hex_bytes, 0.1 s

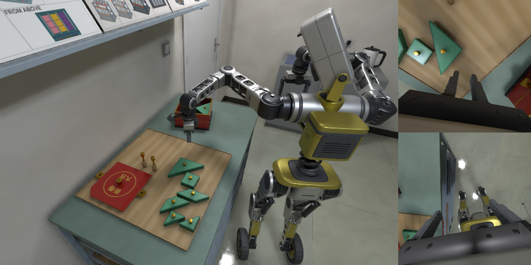R 489 511 972, 0 100 0, 100 0 -6, 110. L -39 670 801, 0 100 0, -6 0 100, 27. Base. Camera 1664, 1 62 78, 100 -2 0

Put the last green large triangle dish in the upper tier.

80080080080080080000085971787C80680277EC07800800800
